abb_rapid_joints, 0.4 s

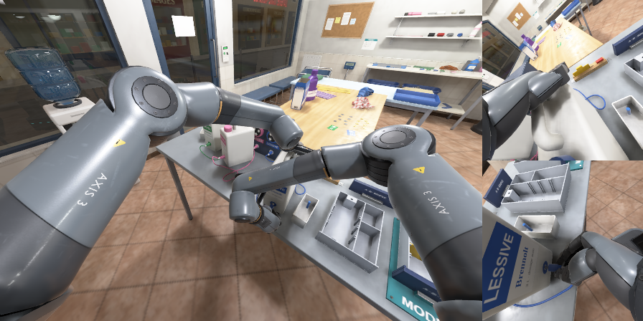R joints 94 33 -107 98 -108 85 61, 498 -93 931, 77 -11 -63, -52 -67 -53, 5, tips 17 31 124, 24 54 122, 6 51 120, -13 40 67. L joints 117 16 -121 60 -63 30 -146, 632 -176 1064, 5 -2 -100, -87 49 -5, 0, tips 58 -90 67, 27 -87 124, 6 -88 123, -16 -87 121. Torso joints 714. Base. Camera 137 2 1479, 77 4 -64, 4 -100 0
T_ROB_R: MoveAbsJ [93.6,33.0,-106.7,98.1,-108.3,85.5,60.6], vmax, fine, tool0;
T_ROB_R: g_MoveTo 4.9;
T_ROB_R: Set_thumb [16.5,31.3,124.3];
T_ROB_R: Set_index [24.2,54.3,122.1];
T_ROB_R: Set_middle [5.6,51.2,119.6];
T_ROB_R: Set_ring [-13.1,39.8,66.6];
T_ROB_L: MoveAbsJ [117.0,16.0,-120.5,60.4,-62.5,30.3,-145.9], vmax, fine, tool0;
T_ROB_L: g_MoveTo 0.0;
T_ROB_L: Set_thumb [58.4,-89.7,67.3];
T_ROB_L: Set_index [27.3,-87.2,123.9];
T_ROB_L: Set_middle [5.6,-87.8,122.5];
T_ROB_L: Set_ring [-16.2,-86.9,121.2];
Set_torso [713.8];
Set_base [0.0,0.0,0.0];

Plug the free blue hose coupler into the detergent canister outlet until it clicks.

T_ROB_R: MoveAbsJ [93.6,33.2,-106.6,97.8,-108.1,85.5,60.4], vmax, fine, tool0;
T_ROB_R: g_MoveTo 0.0;
T_ROB_R: Set_thumb [24.6,63.0,112.2];
T_ROB_R: Set_index [23.2,38.7,114.9];
T_ROB_R: Set_middle [5.6,37.0,109.4];
T_ROB_R: Set_ring [-13.2,39.8,66.7];
T_ROB_L: MoveAbsJ [116.9,15.6,-120.6,60.0,-62.5,30.6,-145.4], vmax, fine, tool0;
T_ROB_L: Set_thumb [57.8,-90.1,66.8];
T_ROB_L: Set_index [26.3,-76.9,123.8];
T_ROB_L: Set_middle [5.6,-81.9,121.3];
T_ROB_L: Set_ring [-14.9,-76.4,120.5];
Set_base [-0.1,0.0,0.0];
